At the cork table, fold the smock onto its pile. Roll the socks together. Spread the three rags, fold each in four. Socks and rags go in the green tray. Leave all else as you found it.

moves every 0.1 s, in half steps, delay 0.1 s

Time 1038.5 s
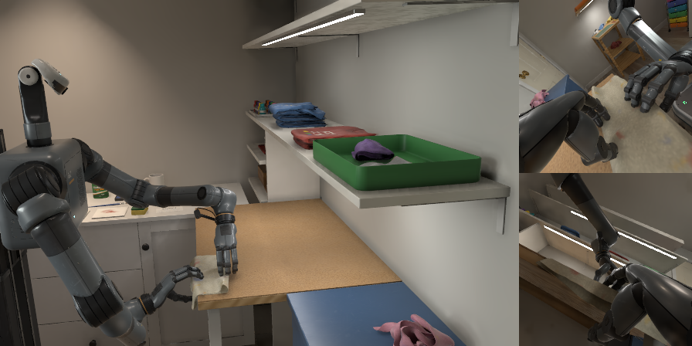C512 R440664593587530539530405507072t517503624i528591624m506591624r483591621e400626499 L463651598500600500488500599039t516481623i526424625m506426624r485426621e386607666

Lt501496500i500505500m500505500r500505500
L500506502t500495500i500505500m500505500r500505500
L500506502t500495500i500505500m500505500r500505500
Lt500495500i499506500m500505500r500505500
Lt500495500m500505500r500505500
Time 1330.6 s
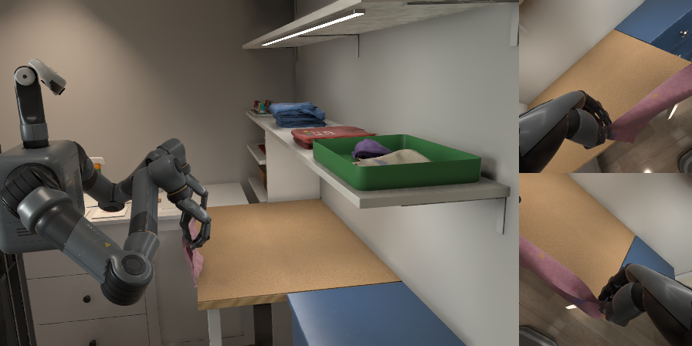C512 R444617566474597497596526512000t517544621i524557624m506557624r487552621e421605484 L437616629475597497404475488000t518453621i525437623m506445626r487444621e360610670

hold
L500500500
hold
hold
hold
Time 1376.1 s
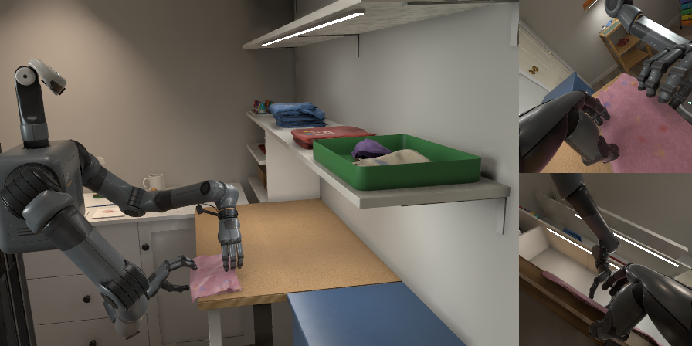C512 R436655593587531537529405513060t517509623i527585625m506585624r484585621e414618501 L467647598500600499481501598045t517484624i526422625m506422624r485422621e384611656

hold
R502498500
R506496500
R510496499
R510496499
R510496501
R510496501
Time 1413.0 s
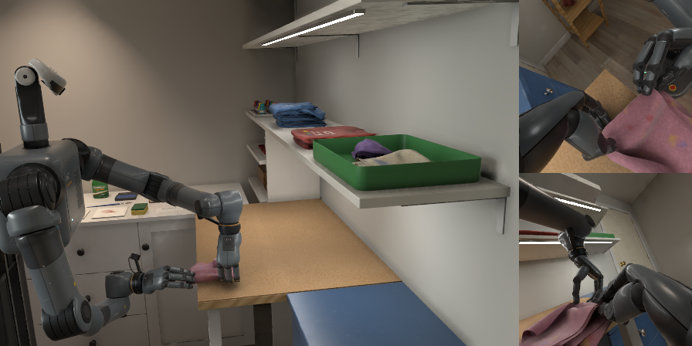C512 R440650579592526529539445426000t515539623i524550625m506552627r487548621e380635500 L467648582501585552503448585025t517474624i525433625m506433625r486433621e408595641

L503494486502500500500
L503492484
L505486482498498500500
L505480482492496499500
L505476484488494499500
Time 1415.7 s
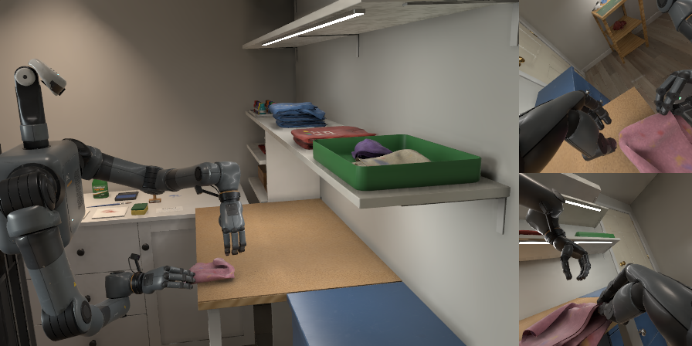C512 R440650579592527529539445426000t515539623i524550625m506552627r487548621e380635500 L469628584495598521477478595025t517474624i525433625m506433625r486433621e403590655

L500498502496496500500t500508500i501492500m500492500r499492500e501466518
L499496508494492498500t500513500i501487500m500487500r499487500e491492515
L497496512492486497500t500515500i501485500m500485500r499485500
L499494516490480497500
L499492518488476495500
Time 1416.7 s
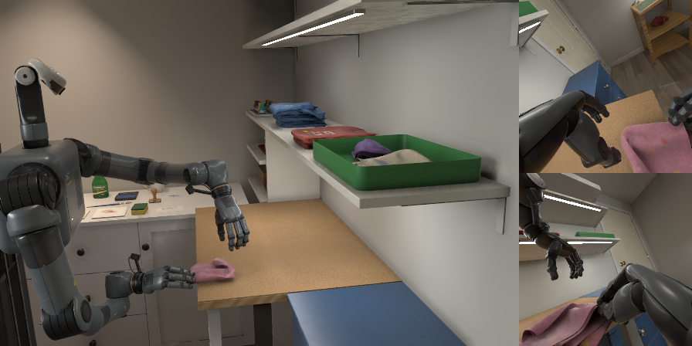C512 R440650579592526529539445426000t515539623i524550625m506552627r487548621e380634500 L468626590499600504445496584059t516491624i527415625m506415625r484415621e391587668

L493500518489468491500
L493500516489468491500
L493502514489468491500
L491504513491468489500
L489506511493468487500
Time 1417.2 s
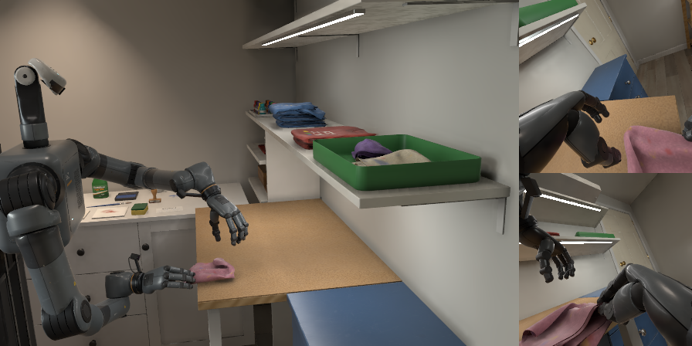C512 R440650579592526529539445426000t515539623i524550625m506552627r487548621e380634500 L467626594507600494425509565059t516491624i527415625m506415625r484415621e379592674

L487508509493468487500
L485510507495468488500e462536495
L485512507497468488500
L487514507497468488500
L489514507497468486500
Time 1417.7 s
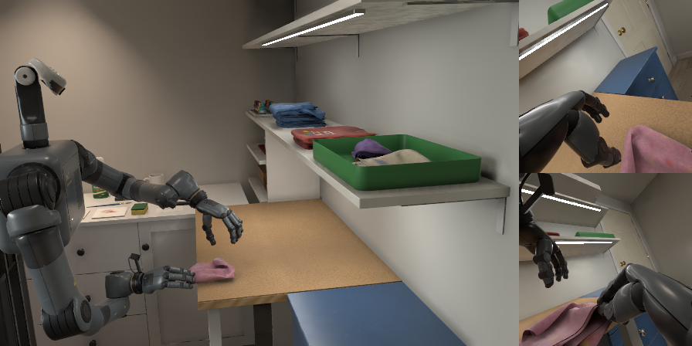C512 R440650579592526529539445426000t515539623i524550625m506552627r487548621e380635500 L464628597522597491409524535059t516491624i527415625m506415625r484415621e368602673

L490516505499468486500
L490516505499468486500
L494516506499468486500
L496516504501468486500e484540465
L496516502503466486500e490536463
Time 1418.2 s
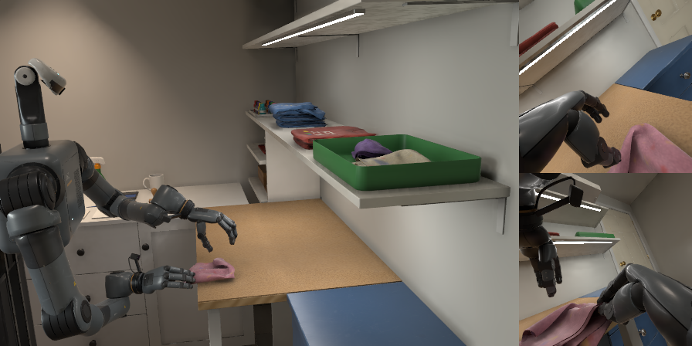C512 R440650579592526529539445426000t515539623i524550625m506552627r487548621e380635500 L462631599536593497407536505059t516491624i527415625m506415625r484415621e360615665

L498518502503468486500e491536459
L498522502503470484500e491534459
L498528502503472486500e492528463
L500530502503482492500
L502530502
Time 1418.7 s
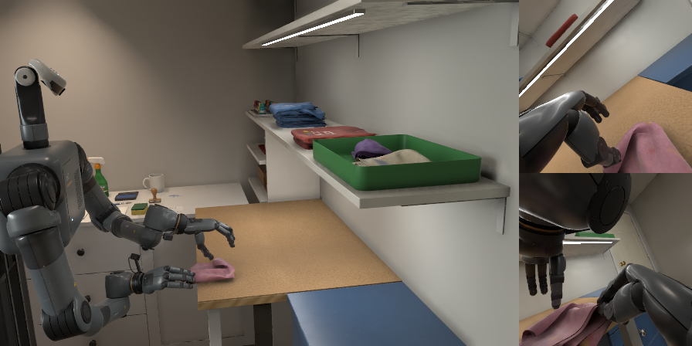C512 R440650579592526529539445426000t515539623i524550625m506552627r487548621e380635500 L462637601547587511415549479059t516491624i527415625m506415625r484415621e357624654

L502526500e500498504
L502520500e507492511
L502510502
hold
hold
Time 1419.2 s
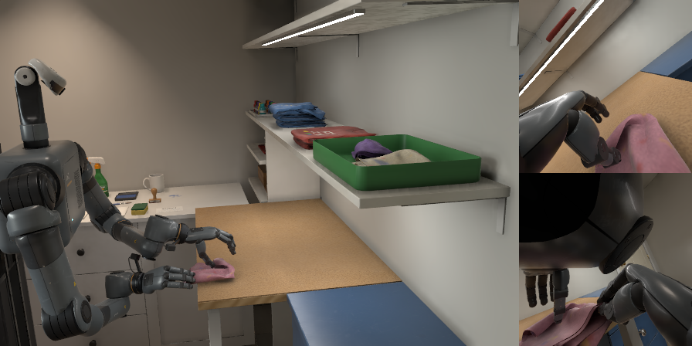C512 R440650579592526529539445426000t515539623i524550625m506552627r487548621e380635500 L463643601548587513416550477059t516491624i527415625m506415625r484415621e357624655

L502502500e508494507
L506504500500500498500e511490509
L508504501e510494505
L510506503
L514506503
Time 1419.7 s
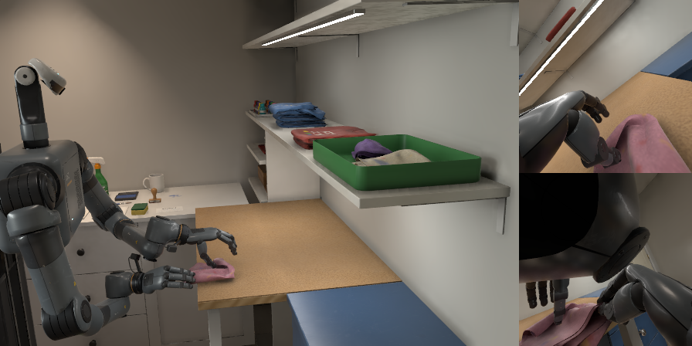C512 R440650579592526529539445426000t515539623i524550625m506552627r487548621e380635500 L464644601549586513417550477059t516491624i527415625m506415625r484415621e359623656

L518502503
L520498505
L520498507
L515496509
L511492511
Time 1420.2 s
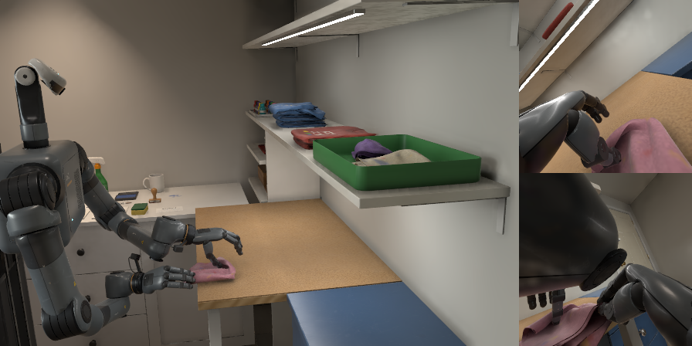C512 R440650579592526529539445426000t515539623i524550625m506552627r487548621e380635500 L469644603548586513417550477059t516491624i527415625m506415625r484415621e362622655

L509486511
L507484511
L507484511
L507484511
L507486509
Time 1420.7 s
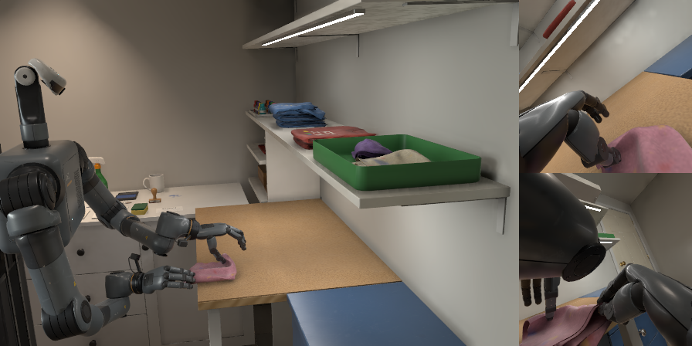C512 R440650579592526529539445426000t515539623i524550625m506552627r487548621e380635500 L471641605549586513417550477059t516491624i527415625m506415625r484415621e363621656

L505490508
L504492506
L502494504
hold
hold
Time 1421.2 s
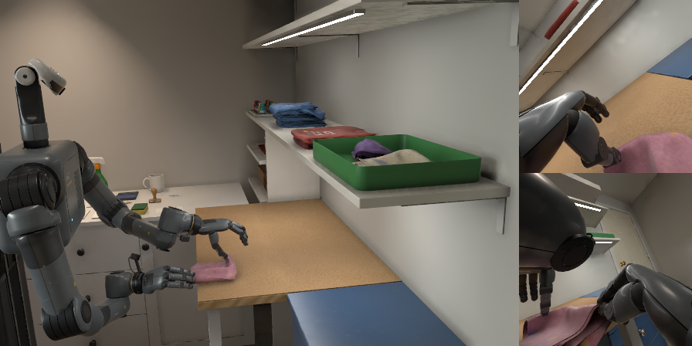C512 R440650579592526529539445426000t515539623i524550625m506552627r487548621e380635500 L472638607549586513417550477059t516491624i527415625m506415625r484415621e363620657

hold
L500502500
L500504502
L502508506502500500500
L503510508
L505512510e503494508
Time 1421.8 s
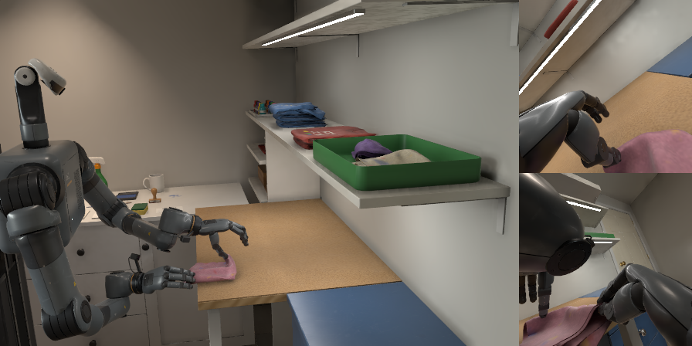C512 R440650579592526529539445426000t515539623i524550625m506552627r487548621e380635500 L473639608549586514417550477059t516491624i527415625m506415625r484415621e363620658

L509512511
L513510511
L515506509
L518504507
L518502505
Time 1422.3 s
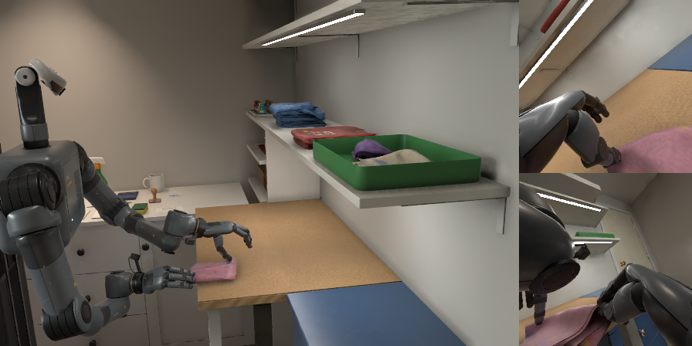C512 R440650579592526529539445426000t515539623i524550625m506552627r487548621e380635500 L476642611548586514417550477059t516491624i527415625m506415625r484415621e364619659

L518504507
L518504507
L520504505
L520504505
L520502505
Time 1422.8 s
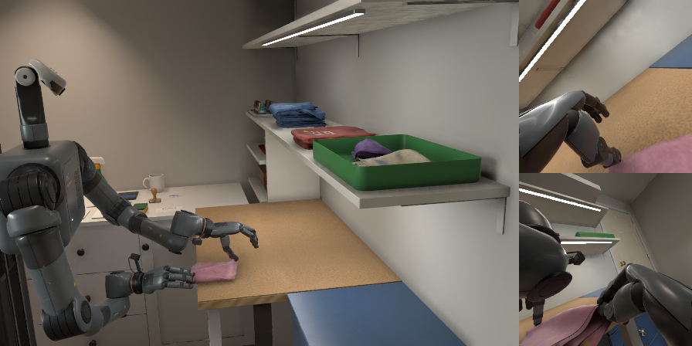C512 R440650579592526529539445426000t515539623i524550625m506552627r487548621e380635500 L481643613548586514417550477059t516491624i527415625m506415625r484415621e367619658

L518502505
L518498505
L518494505
L516492505
L512494503
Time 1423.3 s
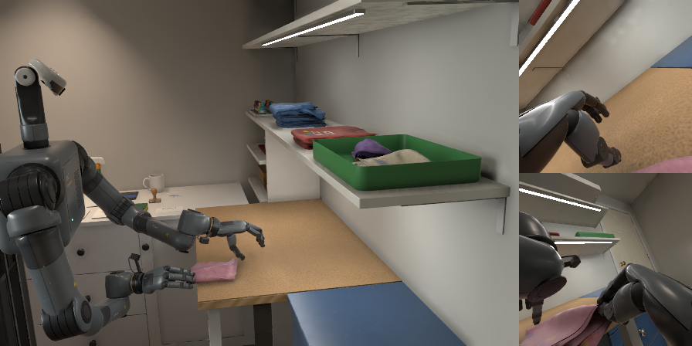C512 R440650579592526529539445426000t515539623i524550625m506552627r487548621e380635500 L486643614549586514417550477059t516491624i527415625m506415625r484415621e370619657

L508496501
L506496500
hold
hold
L500500500500500502500
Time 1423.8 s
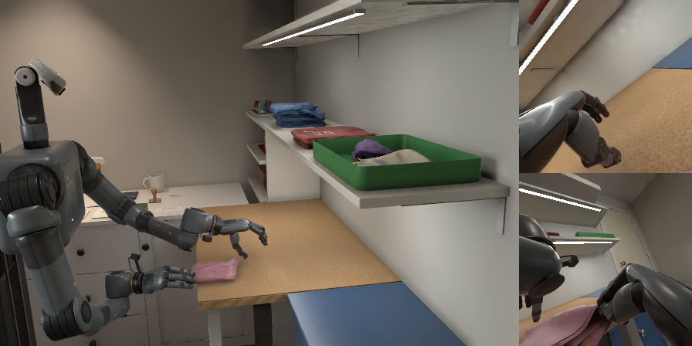C512 R440650579592526529539445426000t515539623i524550625m506552627r487548621e380635500 L488642615549586514417550477059t516491624i527415625m506415625r484415621e372618656

hold
L500498500500500500500
hold
L500502500500500502500
L502504498498502504500
L506504496497504508500e510490507
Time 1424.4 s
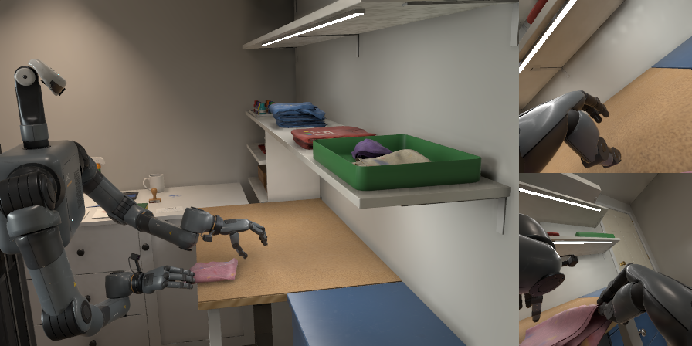C512 R440650579592526529539445426000t515539623i524550625m506552627r487548621e380635500 L488642615547587514416549477059t516491624i527415625m506415625r484415621e372618656

L506506496497504510500
L506508496495506514500
L506510496495508518500
L504510498495508520500
L504512496497508520500
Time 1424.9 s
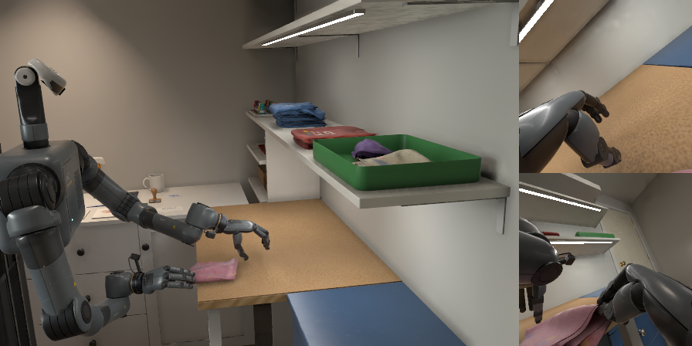C512 R440650579592526529539445426000t515539623i524550625m506552627r487548621e380635500 L490644613538592508410539480059t516491624i527415625m506415625r484415621e375615657

L502512496497506518500
L498512496497506518500
L494508498497506514500
L490504499499504508500
L486502499
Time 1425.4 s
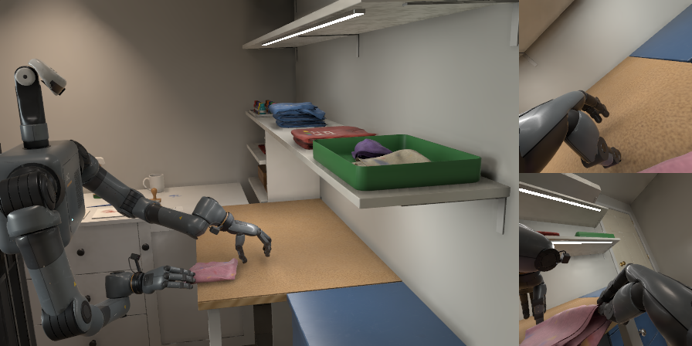C512 R440650579592526529539445426000t515539623i524550625m506552627r487548621e380635500 L489648612522597503404523485059t516491624i527415625m506415625r484415621e379613658

L484500499
L484498497
L486500499
L488502499
L490500499
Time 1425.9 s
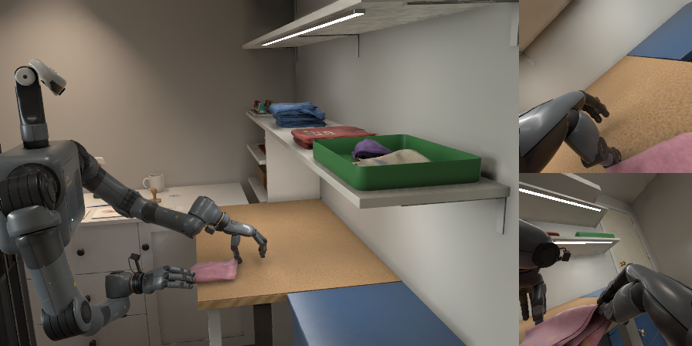C512 R440650579592526529539445426000t515539623i524550625m506552627r487548621e380635500 L485648612521598503403522486059t516491624i527415625m506415625r484415621e377613659

L492500499e498496506
L494500500
hold
L498500500
hold
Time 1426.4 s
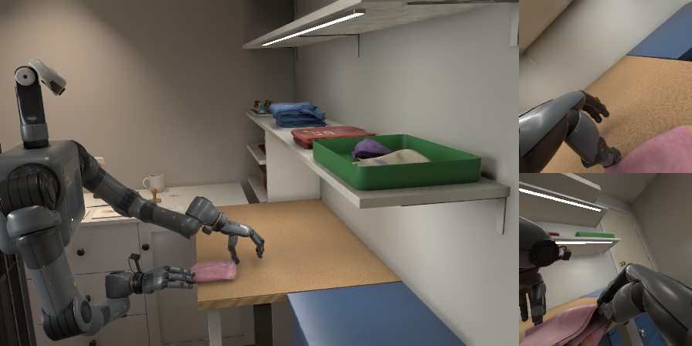C512 R440650579592526529539445426000t515539623i524550625m506552627r487548621e380635500 L483648612521598503403522486059t516491624i527415625m506415625r484415621e376613660

hold
L498500500
L494500500
L492498499
L490498499
L488500499498498502500
L488500499
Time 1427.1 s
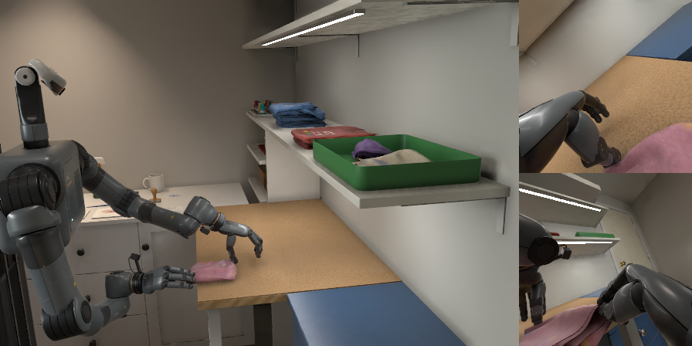C512 R440650579592526529539445426000t515539623i524550625m506552627r487548621e380635500 L482648612521598503403521486059t516491624i527415625m506415625r484415621e374613661

L490500499500500500500
L490500499
L490500499
L492500499
Lt500501500
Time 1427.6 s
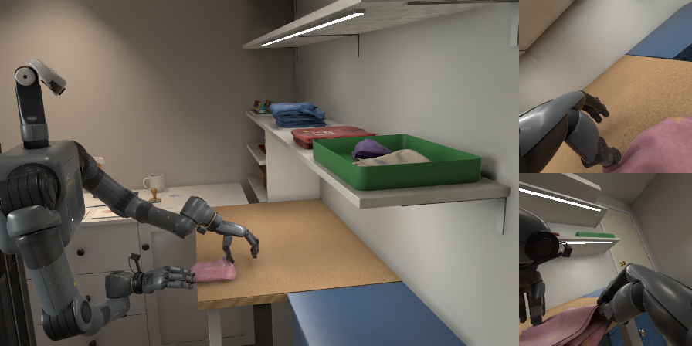C512 R440650579592526529539445426000t515539623i524550625m506552627r487548621e380635500 L479648612521598503403521485059t517491624i527415625m506415625r484415621e372613662

hold
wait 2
L498500500
L494498500t501501500
L492496501
L490496501
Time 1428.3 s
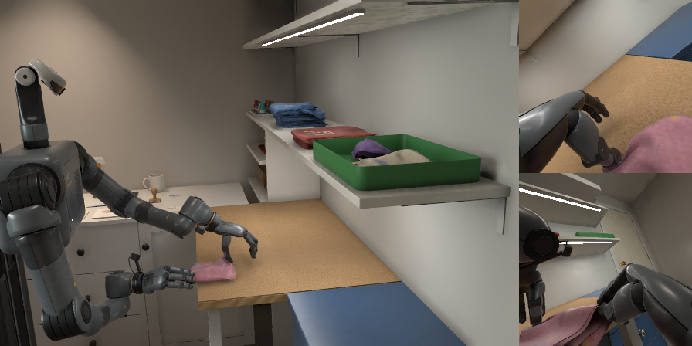C512 R440650579592526529539445426000t515539623i524550625m506552627r487548621e380635500 L478648611521598503403521485059t517491624i527415625m506415625r484415621e372613662

L488498501
L488498501t499501500
L488498499t499500500
L486498499
L486500499
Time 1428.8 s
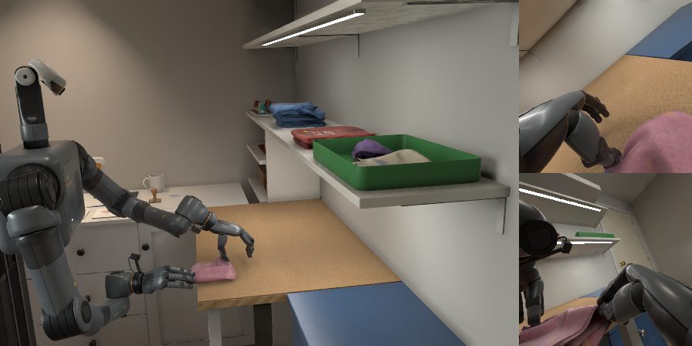C512 R440650579592526529539445426000t515539623i524550625m506552627r487548621e380635500 L474647612521598503403521485060t517492624i527415625m506415625r484415621e369613663

L488500501
L488500499
L488500499
L488500499
L488500499
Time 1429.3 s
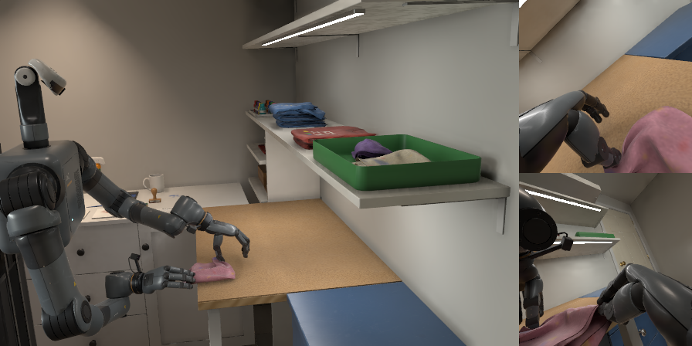C512 R440650579592526529539445426000t515539623i524550625m506552627r487548621e380635500 L471647612521598503403521485060t517492624i527415625m506415625r484415621e367614664

L490500499
L492500499
hold
hold
hold
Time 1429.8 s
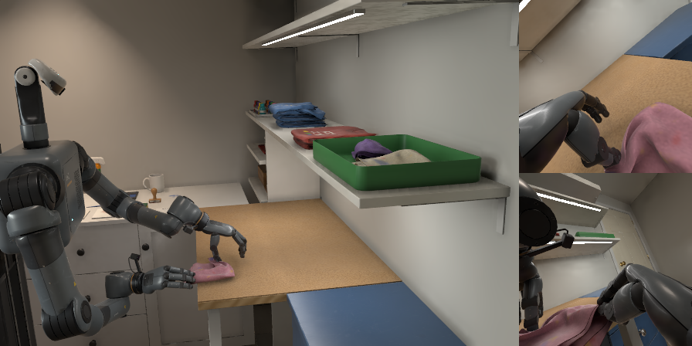C512 R440650579592526529539445426000t515539623i524550625m506552627r487548621e380635500 L469647611521598503403521485059t517491624i527415625m506415625r484415621e365614664

L504500500
L508502501e510494503
L512502501
L516500501
L518500499
L516502501
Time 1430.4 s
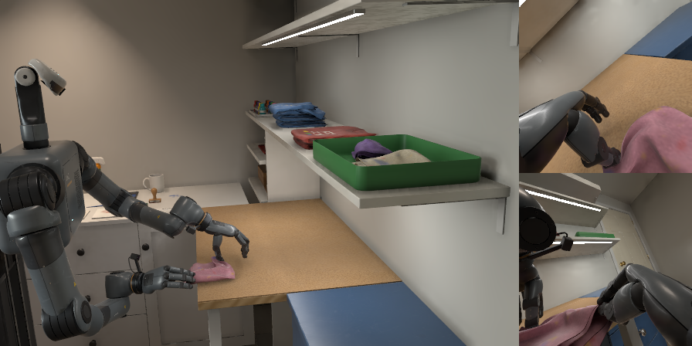C512 R440650579592526529539445426000t515539623i524550625m506552627r487548621e380635500 L471647612520598503403521485059t517491624i527415625m506415625r484415621e367613664

L516502501
L518500499
L518500499
L516502499
L516502501
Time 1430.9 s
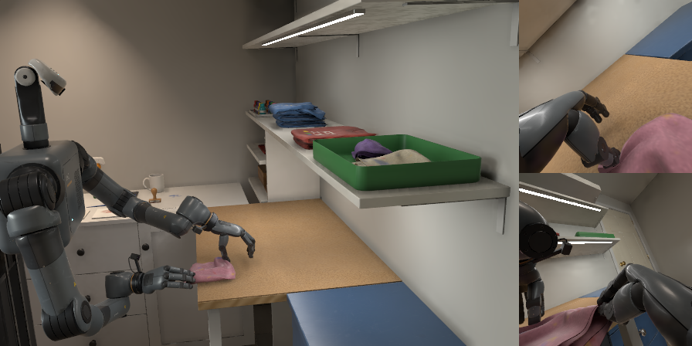C512 R440650579592526529539445426000t515539623i524550625m506552627r487548621e380635500 L476648612521598503403521485060t517491624i527415625m506415625r484415621e371613663

L516500501
L518500501
L518500499
L518500499
L516500501
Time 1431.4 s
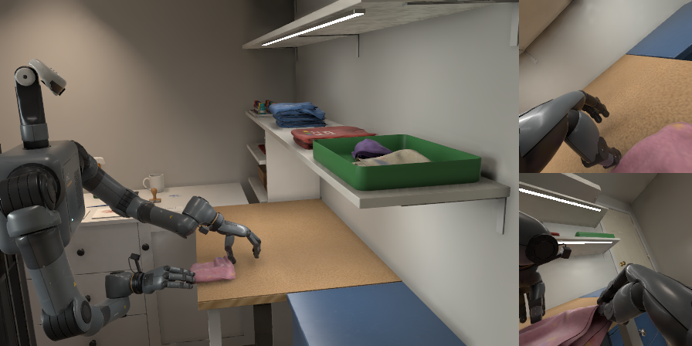C512 R440650579592526529539445426000t515539623i524550625m506552627r487548621e380635500 L481648612520598503403521485060t517491624i527415625m506415625r484415621e374613661

L516496501
L514492501
L512488499
L510486499
L508484497
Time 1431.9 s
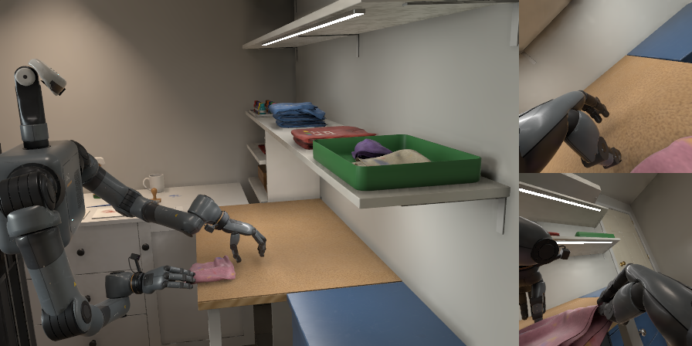C512 R440650579592526529539445426000t515539623i524550625m506552627r487548621e380635500 L485647612521598503403521485060t517491624i527415625m506415625r484415621e377612660

L504484496
L504482494
L502482494
L502484494
L502486494
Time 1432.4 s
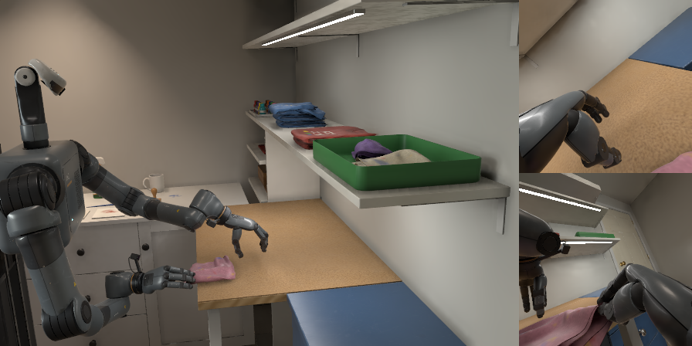C512 R440650579592526529539445426000t515539623i524550625m506552627r487548621e380635500 L487643611521598503403521485060t517491624i527415625m506415625r484415621e380611659

L500488494
L500490494
hold
L500498500
Le504492504
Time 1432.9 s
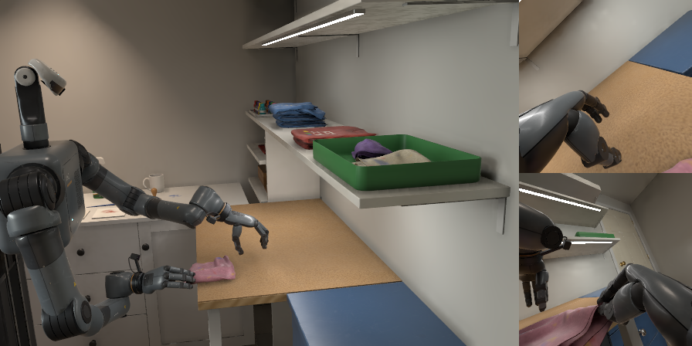C512 R440650579592526529539445426000t515539623i524550625m506552627r487548621e380635500 L487639609521598503403521485060t517491624i527415625m506415625r484415621e381611659

hold
hold
R500500500496498498500 L496494502502502496500t500503500i500497500m500497500r500497500
R500500500490496497500e492502493 L490484503503504492500t500509500i501491500m500491500r499492500
R500500500486494495500e485502489 L483476507501506486500t500514500i501486500m500486500r499487500
